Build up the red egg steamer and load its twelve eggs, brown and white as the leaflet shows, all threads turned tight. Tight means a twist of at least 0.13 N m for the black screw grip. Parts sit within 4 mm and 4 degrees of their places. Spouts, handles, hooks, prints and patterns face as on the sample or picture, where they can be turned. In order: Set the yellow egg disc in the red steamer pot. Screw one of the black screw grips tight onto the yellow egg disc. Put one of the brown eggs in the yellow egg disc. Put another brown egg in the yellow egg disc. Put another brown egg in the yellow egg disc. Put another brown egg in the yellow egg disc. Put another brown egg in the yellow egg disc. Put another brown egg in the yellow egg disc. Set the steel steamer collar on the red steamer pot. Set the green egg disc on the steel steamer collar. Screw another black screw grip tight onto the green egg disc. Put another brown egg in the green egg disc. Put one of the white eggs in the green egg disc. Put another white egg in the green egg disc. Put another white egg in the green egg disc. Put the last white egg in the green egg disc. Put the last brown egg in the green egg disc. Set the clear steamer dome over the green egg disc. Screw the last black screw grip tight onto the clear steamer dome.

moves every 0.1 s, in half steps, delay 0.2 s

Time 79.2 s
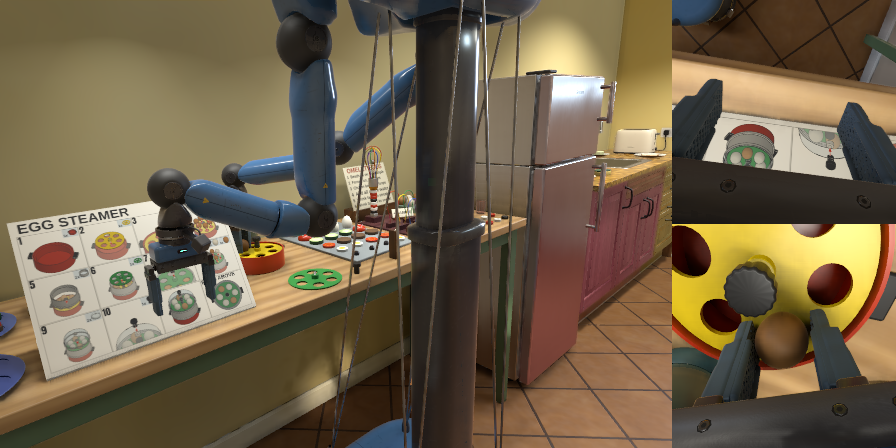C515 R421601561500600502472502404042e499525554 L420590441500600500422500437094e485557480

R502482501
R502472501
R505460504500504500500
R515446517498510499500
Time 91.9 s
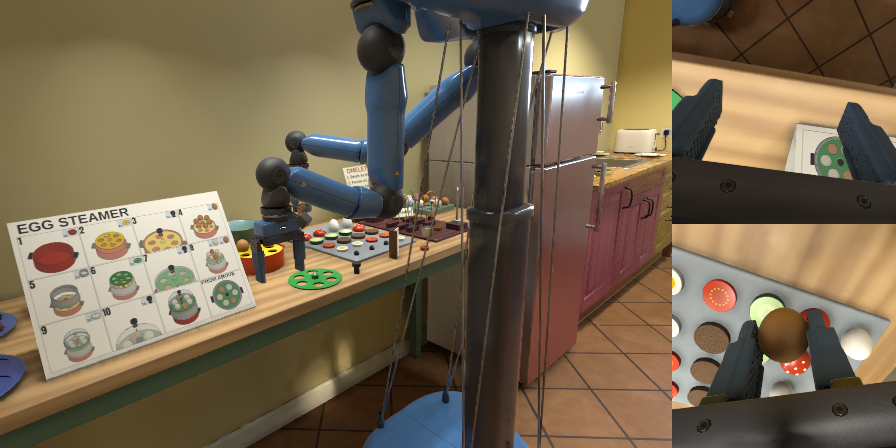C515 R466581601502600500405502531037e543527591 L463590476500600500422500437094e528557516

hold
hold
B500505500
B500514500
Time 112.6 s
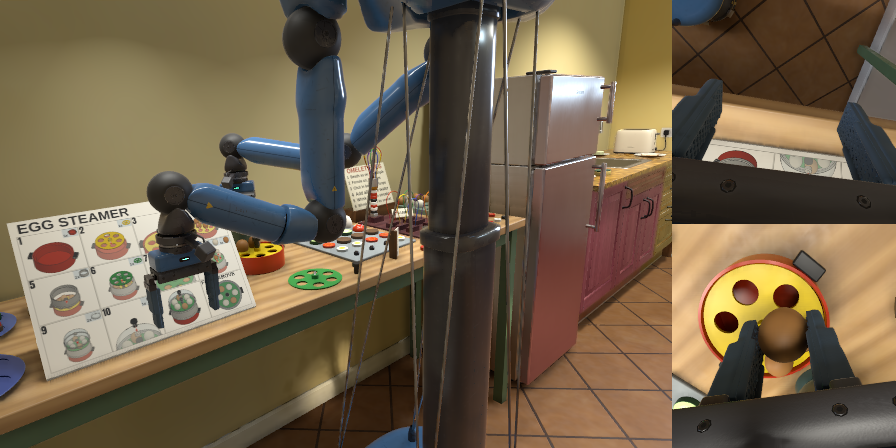C515 R425579549502600496401501487037e504526544 L426590429500600500423500436094e490557469

hold
hold
hold
R501502503
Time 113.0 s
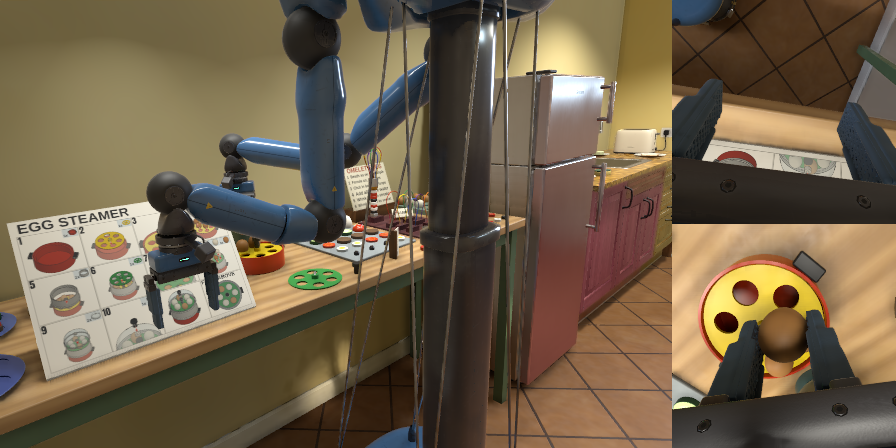C515 R425579549502600496401501487037e504526544 L425590428500600500423500436094e490557469

R501516503
R498534504
R497556501499498502500
R497568501
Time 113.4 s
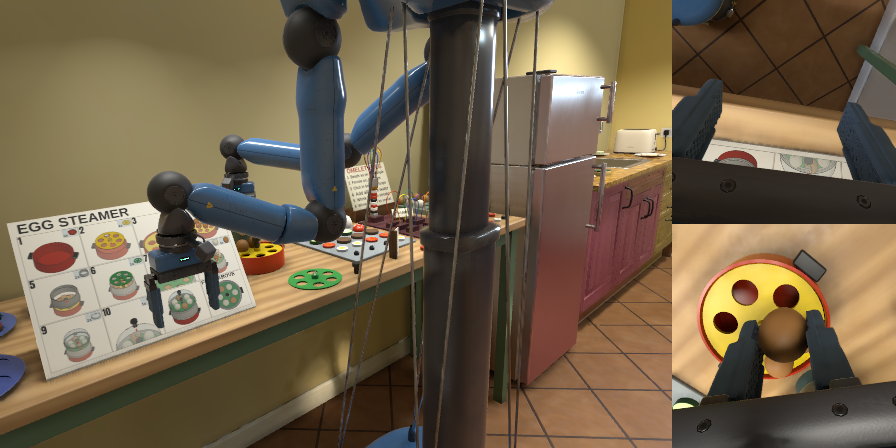C515 R425581549502600496401501487037e504526544 L426590429500600500423500436094e490557469

R502562501502498501500
R502546501
R500534500
R500522500499500502510
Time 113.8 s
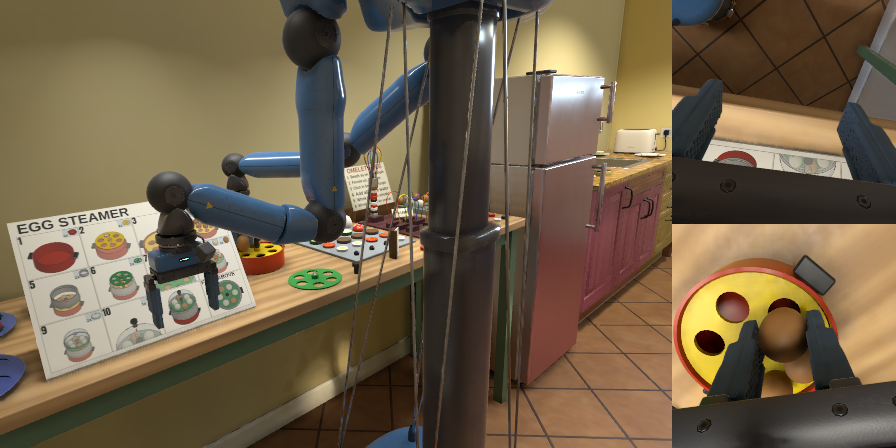C515 R425593550502600496401501486037e503526544 L425590428500600500423500436094e490557469

R501510498500500500508
R500502500500500500500
hold
R500500500
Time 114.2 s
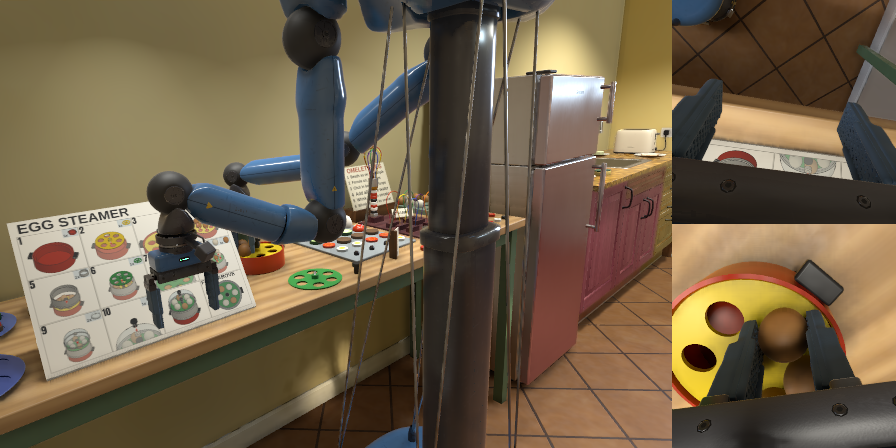C515 R425600550501600496401501485037e502525544 L426590428500600500423500436094e490557469

hold
hold
hold
R500488500
R500476500502500501500
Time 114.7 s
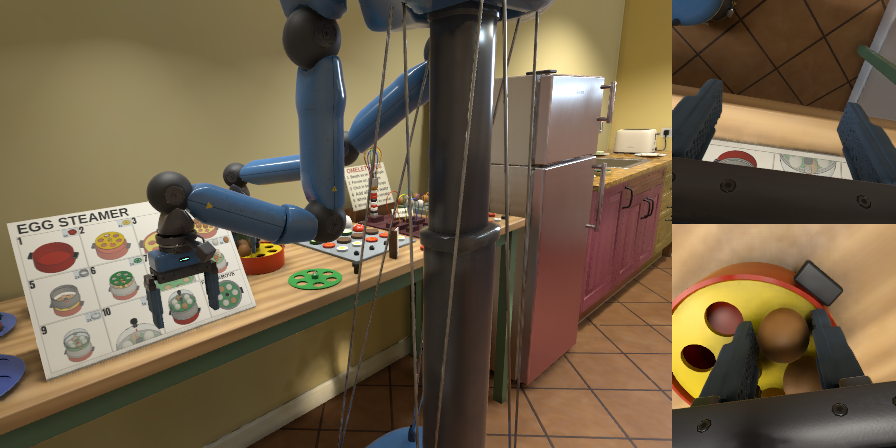C515 R425600550501600496401501485045e502525544 L426590428500600500423500436094e490557469

R500458500504500502500
R502446501504500502500
R499454502504500502500
R502470501504500502503
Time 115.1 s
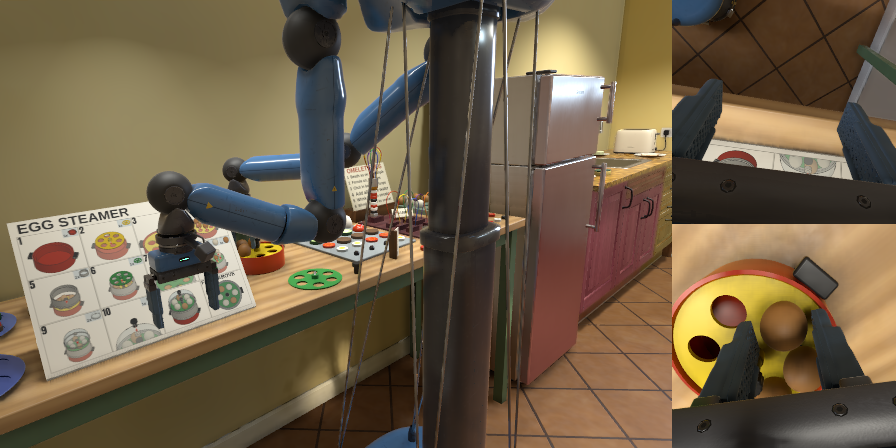C515 R425596550501600497401500485045e504527544 L426590428500600500423500436094e490557469

R502486501
hold
hold
hold
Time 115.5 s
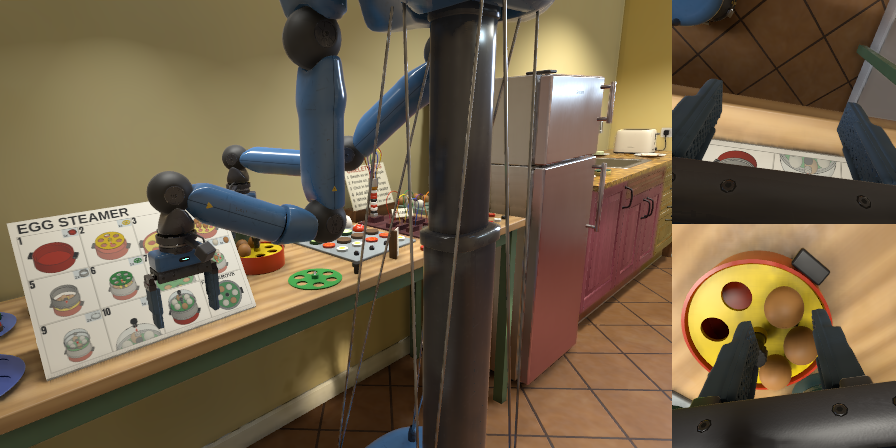C515 R425587550499600500401499485048e505528543 L426590428500600500423500436094e490557469

hold
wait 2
B500497500
B502488500
B505475500
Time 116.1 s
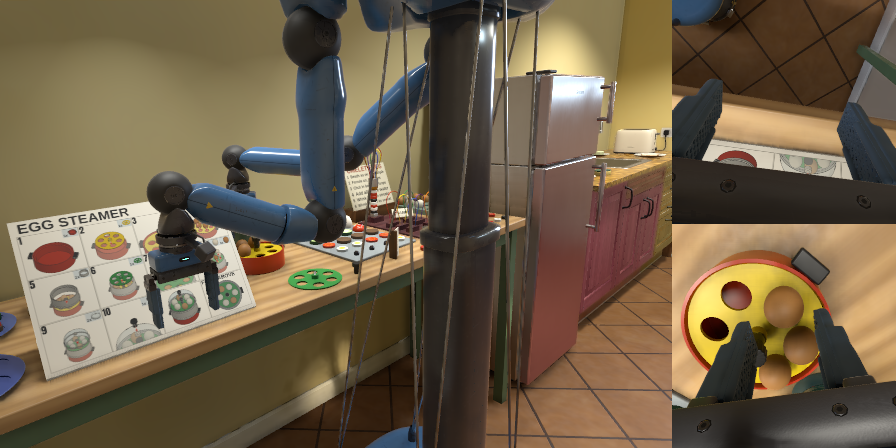C515 R425587550499600500401499485048e505528543 L426590428500600500423500436094e490557469

B507463500
B508453500
B509446500
B510441500
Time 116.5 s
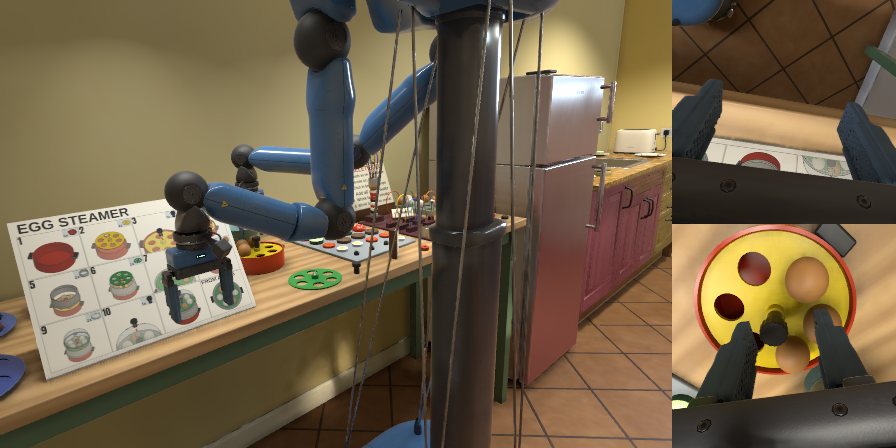C515 R432587559500600500401500485048e511528551 L433591437500600500423500436094e496557477

B511440500
B511442500
R497500497 B509447500
B508454500
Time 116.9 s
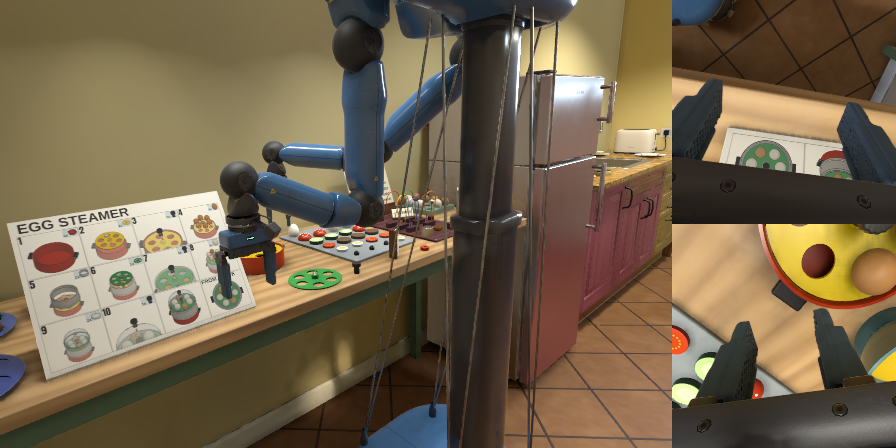C515 R451587581499600500401499485048e528528571 L451590459499600500423499436094e513557497

B507463500
B505474500
B502487500
hold
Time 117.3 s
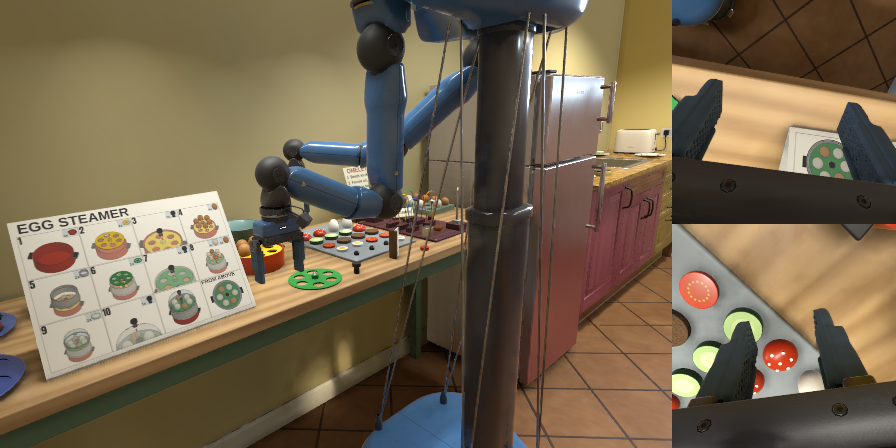C515 R464587596499600500401499485048e542528588 L464590475499600499423499436094e527557514

hold
hold
hold
hold
